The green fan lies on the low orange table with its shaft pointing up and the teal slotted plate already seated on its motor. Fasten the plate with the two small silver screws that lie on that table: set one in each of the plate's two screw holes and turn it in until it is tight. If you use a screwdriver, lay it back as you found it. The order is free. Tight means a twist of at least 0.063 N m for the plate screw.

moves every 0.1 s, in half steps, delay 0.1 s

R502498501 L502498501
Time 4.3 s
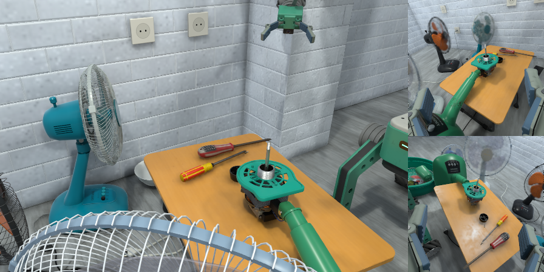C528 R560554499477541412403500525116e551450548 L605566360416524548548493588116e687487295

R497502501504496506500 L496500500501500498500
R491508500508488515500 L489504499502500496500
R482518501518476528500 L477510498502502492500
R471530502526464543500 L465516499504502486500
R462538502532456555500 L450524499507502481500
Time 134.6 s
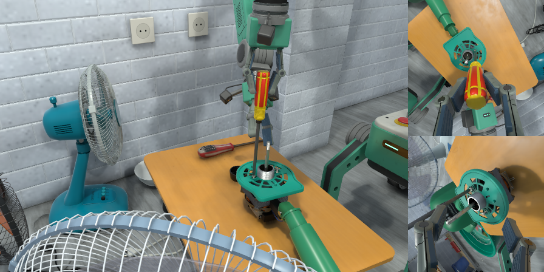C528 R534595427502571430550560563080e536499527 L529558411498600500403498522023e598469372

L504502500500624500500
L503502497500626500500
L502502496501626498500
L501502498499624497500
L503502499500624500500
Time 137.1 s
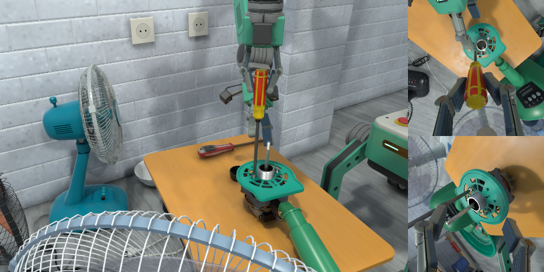C528 R534595426502571430550560563080e536499527 L528557410501600498600499501023e598477370

L505496498502378501500
L505496498502378501500
L504496500501376503500
L504496500501378503500
L504496500502378501500
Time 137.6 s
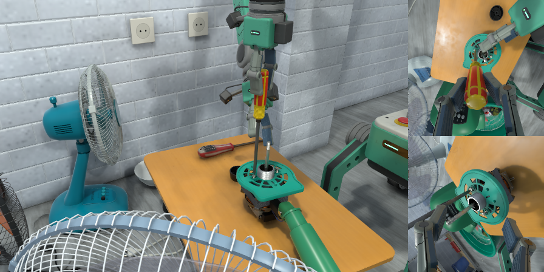C528 R534595426502571430550560563080e536499527 L529557410500600500542499591023e598474369

L504496502502376501500e497488512
L504496502500376500500
L504494502500378500500
L504496502501378503500
L502496501501378503500
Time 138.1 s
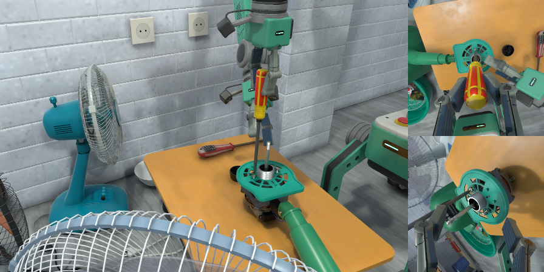C528 R534595426502571430550560563080e536499527 L529557411499600501429498570023e598470370

L501496503500378500500
L501496503500376500500
L502496501501378503500e498484525
L502496501501378503500
L500496500502386501500
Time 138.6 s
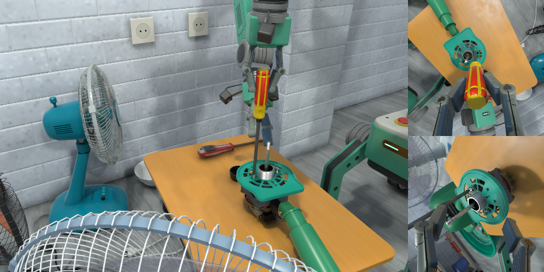C528 R534595426502571430550560563080e536499527 L529558411497600499403497477023e598465375

L500496500500426500500
hold
hold
hold
hold
L503500499
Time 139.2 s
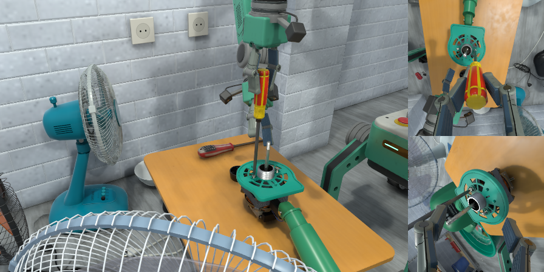C528 R534595427502571430550560563080e536499527 L528557411498600498422497438023e597465377

L503504499502508501500
L503504499500548500500
L504500500500594500500
L505502498500618500500
L505502498500624500500
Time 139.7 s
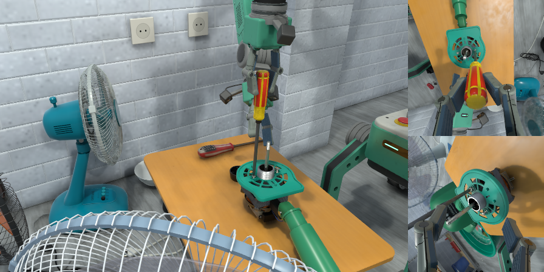C528 R534595427502571430550560563080e536499527 L529558411497600499401497489023e597467374

L503502497500624500500
L503502497501624498500
L503502497501624498500
L503502497500624500500
L503502499500624500500
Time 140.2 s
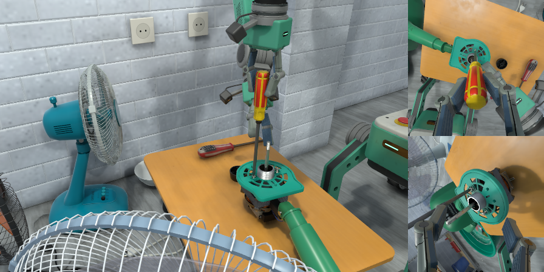C528 R534595427502571430550560563080e536499527 L529558411499600501438499578023e598472370

L501502498501626498500
L501502498501624498500e499520506
L503502499500624500500
L502502501500624500500
L500502500499624497500
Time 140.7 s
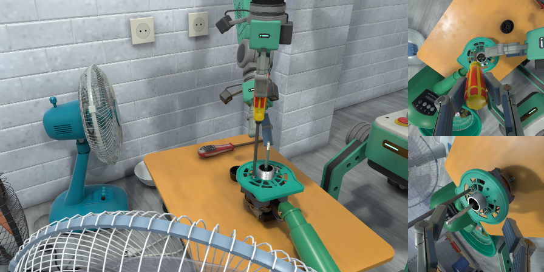C528 R534595427502571430550560563080e536499527 L528558410501600500543500590023e598475370

L502502501501626498500
L502502501500626500500
L502502501500624500500
L502502501498624499500
L503502503498624499500
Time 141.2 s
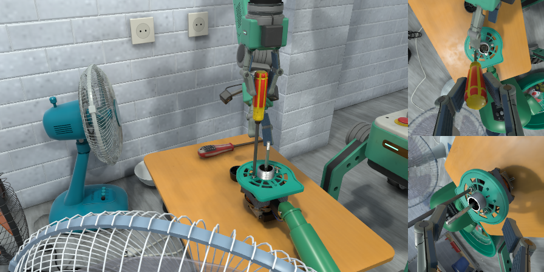C528 R534595427502571430550560563080e536499527 L528558410501600498600499500023e598478370

L504502502499624497500
L504502502501624498500
L504502502501616498500
L504496502500576500500
L504490502500522500500
